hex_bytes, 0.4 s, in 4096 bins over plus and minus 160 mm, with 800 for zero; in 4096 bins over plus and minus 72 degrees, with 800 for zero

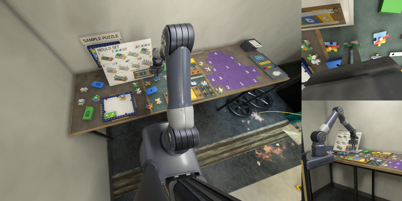R 51 667 582, 0 100 0, 88 0 47, 10. Base. Camera 732, 0 89 46, 100 0 0

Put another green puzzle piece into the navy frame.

6A24C37407FD800835F0D800800800
